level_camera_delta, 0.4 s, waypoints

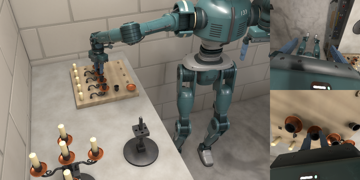R -226 821 1197, -7 100 -2, 80 4 -59, 28. L 477 523 850, 0 100 0, -99 0 -10, 110. Base. Camera 1780, -1 63 78, 100 2 0

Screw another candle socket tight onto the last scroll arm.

R500501500494601497472 L500500500 B500500500
